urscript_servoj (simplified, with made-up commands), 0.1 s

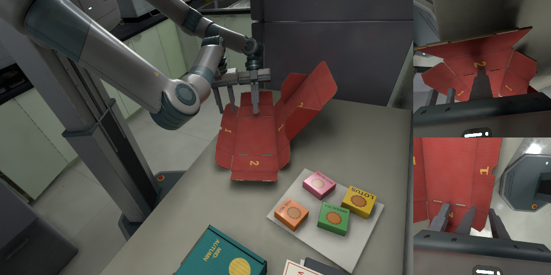R joints 39 6 -80 95 35 -95 -4, 432 79 47, 7 -1 -100, -99 8 -7, 39. L joints 31 30 -55 80 80 -58 -71, 547 87 19, -2 -63 -77, 100 -7 4, 0. Torso joints 915. Base. Camera 524 -706 585, -19 74 -65, 98 10 -18
right: servoj([0.6780, 0.1009, -1.3982, 1.6509, 0.6162, -1.6591, -0.0692])
right: rq_move(177)
left: servoj([0.5351, 0.5300, -0.9625, 1.3887, 1.3888, -1.0209, -1.2383])
left: rq_move(255)
set_torso([0.915])
set_base([0.000, 0.000, 0.0000])

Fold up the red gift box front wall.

right: servoj([0.6260, 0.0996, -1.5312, 1.7533, 0.3566, -1.6878, 0.0724])
left: servoj([0.5280, 0.5166, -0.9817, 1.3595, 1.3758, -1.0313, -1.2357])
set_torso([0.914])
set_base([0.000, 0.000, 0.0001])
